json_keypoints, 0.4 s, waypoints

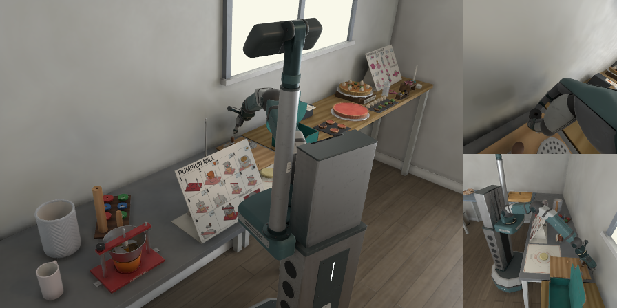R 806 -225 71, 25 26 -93, 71 -70 0, 11, tips 15 27 124, 16 63 125, 7 44 68. Base. Camera -878 866 1039, 74 -47 -48, -53 -85 2
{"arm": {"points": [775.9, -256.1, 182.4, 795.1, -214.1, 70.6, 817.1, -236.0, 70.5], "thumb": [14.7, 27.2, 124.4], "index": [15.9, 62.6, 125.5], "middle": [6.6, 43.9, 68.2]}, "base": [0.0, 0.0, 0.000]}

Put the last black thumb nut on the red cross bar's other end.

{"arm": {"points": [742.0, -212.6, 269.7, 763.2, -173.8, 157.7, 778.0, -187.3, 157.6], "thumb": [16.0, 38.7, 121.7], "index": [17.4, 51.4, 122.2], "middle": [6.6, 44.0, 63.7]}}
